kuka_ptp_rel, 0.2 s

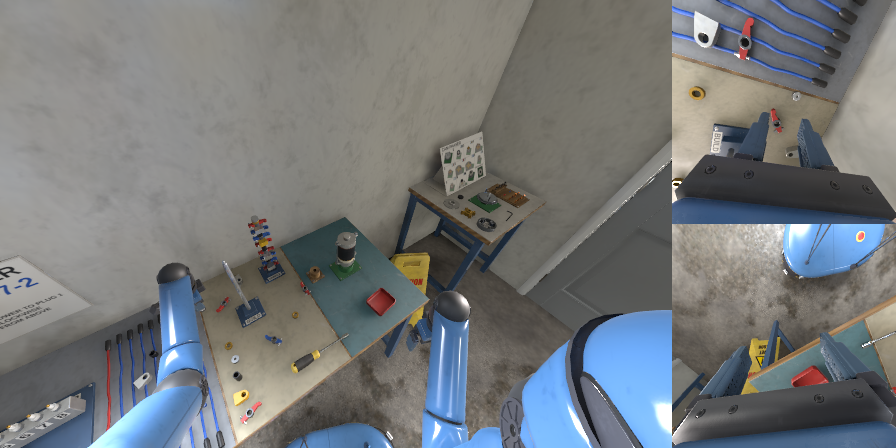R joints 26 -12 125 0 -113 -26, 321 -331 180, 0 0 -100, 0 100 0, 94. L joints 17 25 71 -5 -84 -76, 608 395 143, 18 14 -97, 84 50 23, 40. Torso joints 790. Base. Camera 111 -15 939, 70 -13 -70, -19 -98 0

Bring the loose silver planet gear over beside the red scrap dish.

L: PTP_REL {A1 0.32, A2 -0.09, A3 -3.88, A4 -1.10, A5 8.37, A6 -20.51}
L: GRIP(35.8)
